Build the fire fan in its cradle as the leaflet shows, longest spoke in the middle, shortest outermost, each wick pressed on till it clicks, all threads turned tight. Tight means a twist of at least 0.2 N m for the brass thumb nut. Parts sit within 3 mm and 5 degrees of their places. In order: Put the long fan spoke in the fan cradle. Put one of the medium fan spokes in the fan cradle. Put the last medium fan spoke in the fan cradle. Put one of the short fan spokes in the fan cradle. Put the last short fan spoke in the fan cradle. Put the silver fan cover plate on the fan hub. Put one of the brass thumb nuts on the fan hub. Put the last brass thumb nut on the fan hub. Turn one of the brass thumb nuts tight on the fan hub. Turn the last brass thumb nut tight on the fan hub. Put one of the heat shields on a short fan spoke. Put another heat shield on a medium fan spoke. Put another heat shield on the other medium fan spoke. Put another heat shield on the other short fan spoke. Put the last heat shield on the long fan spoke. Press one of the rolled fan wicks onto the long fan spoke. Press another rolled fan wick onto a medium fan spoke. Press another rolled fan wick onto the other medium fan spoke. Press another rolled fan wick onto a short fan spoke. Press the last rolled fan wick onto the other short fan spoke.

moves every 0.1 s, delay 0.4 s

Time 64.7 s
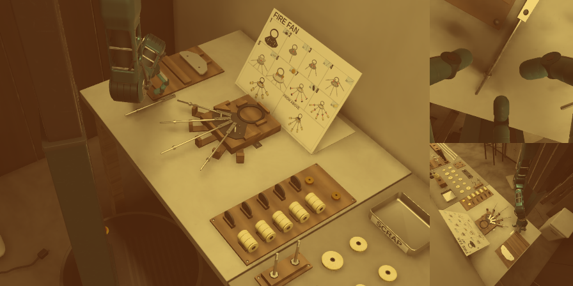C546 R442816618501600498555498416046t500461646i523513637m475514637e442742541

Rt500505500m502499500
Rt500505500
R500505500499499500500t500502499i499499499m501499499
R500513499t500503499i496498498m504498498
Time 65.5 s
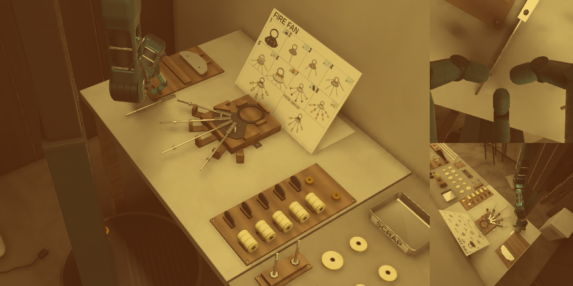C546 R442818618501600497555497417022t500478636i515509636m484509636e442742542

R500515500500500500500
R500512499
R500509499
hold
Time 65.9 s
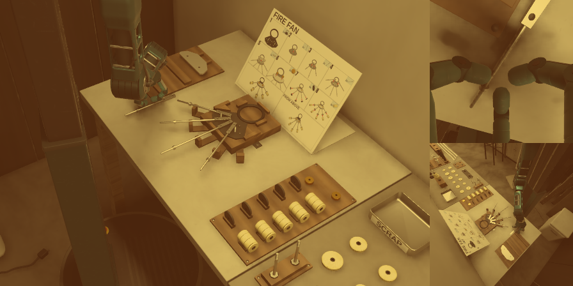C546 R443826617500600496556496417019t500480636i515509636m485509636e443742545

hold
R500500500
hold
Rt500506499i496498500m504498500
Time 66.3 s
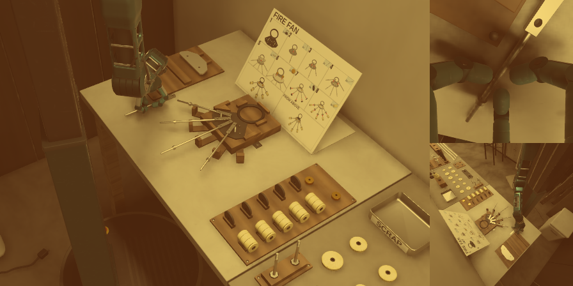C546 R443831617500600496556496417021t500481637i516509636m484509636e443742547

hold
Rt500505500i496498500m504498500
Rt500504500i496498500m504498500
Rt500504500i496498500m504498500
Rt500499500i496498500m504498500
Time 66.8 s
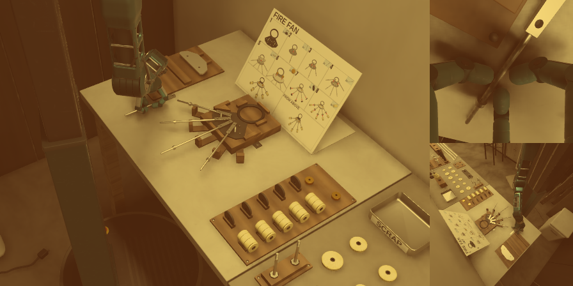C546 R443831617500600496556496417015t500485636i514508636m486508636e443742547

Ri496497500m505497500
Ri495497500
Ri495497500m505497500
Rt500501500i499499499m501499499
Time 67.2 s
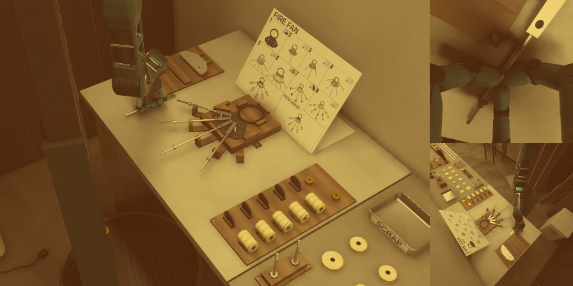C546 R443831617500600496556496417007t500488637i510506637m490506637e443742547

Rt500504498i497498496m504498496
Ri496498495
Rt500504498i495497496m505497496
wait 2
R500497500
R500494501
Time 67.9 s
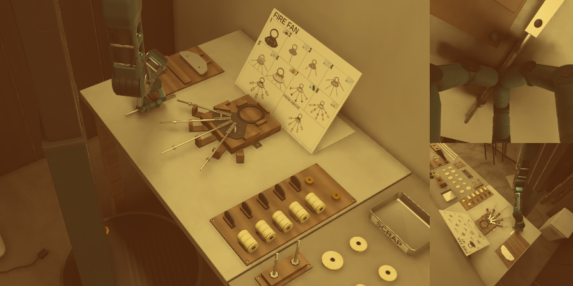C546 R443831617500600496556496417003t500487636i507504637m493504637e443742547

R500492501
R500490500
R500487499
R500485499
R500490500
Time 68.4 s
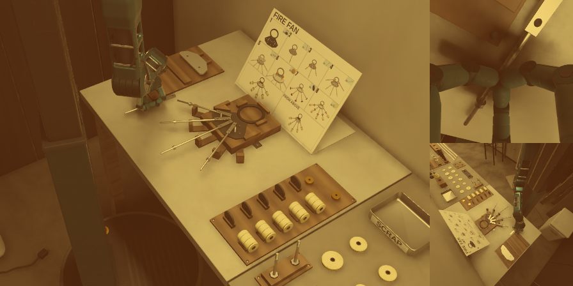C546 R443829618500600496556496417003t500487636i507504637m493504637e443742546

hold
hold
R500487501
R503475499500499499500
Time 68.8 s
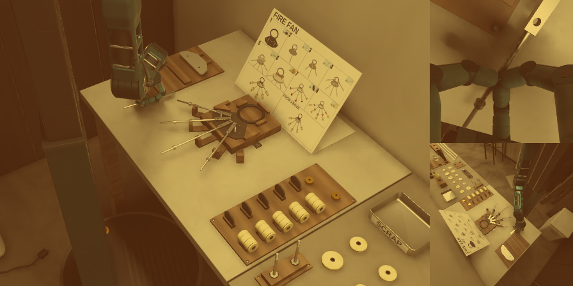C546 R443824617500600496556497417003t500487636i507504637m493504637e442742544

R517472491501494498500
R533479480501489497500
R544487473501485495500
R549493469500483494500
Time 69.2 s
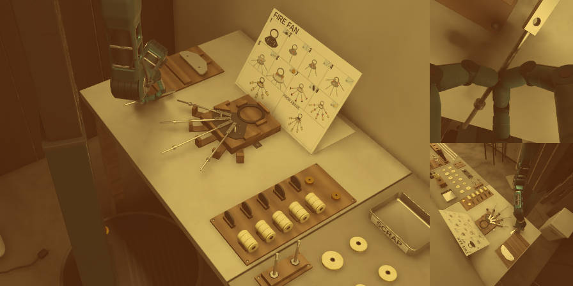C546 R444818617501600496557496418003t500487636i507504637m493504637e442742542

R552497467500482494500t500505497i494497495m506497495
R555498466500481493500
R556500465499480493500
R556500463499480493500t500506497i493496494m507496495
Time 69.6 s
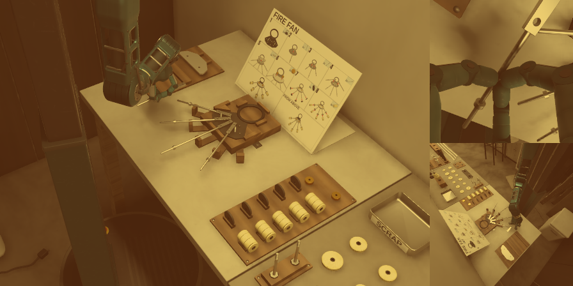C546 R462813606508600499573493432003t500487636i507504637m493504637e438742538

R555500461499480494500
R554500460498480494500
R552501460498481495500
R550501461498481496500
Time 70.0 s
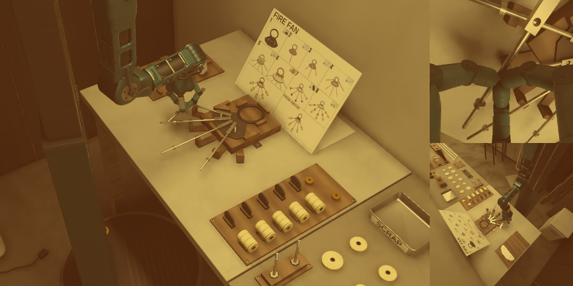C546 R485812591516599503588487454003t500487636i507504637m493504637e437742543

R547501462498482497500
R545503464498483497500
R540506468497485500500
R534509474497487505500
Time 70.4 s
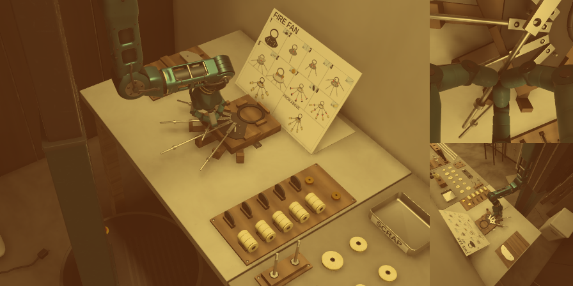C546 R505812575521597508596481480003t500487636i507504637m493504637e446742549

R522511484497492508500
R510511494497497510500
hold
hold
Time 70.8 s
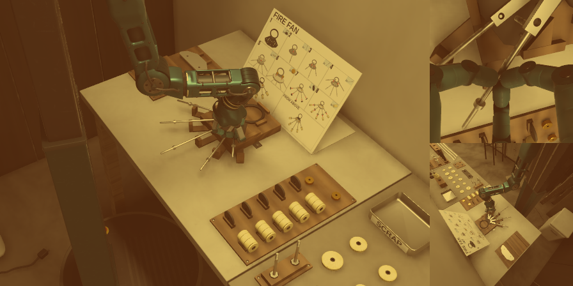C546 R520815563516598509599484499002t500487636i507504637m493504637e462740550

R498500500500500500500
hold
R500500500
hold
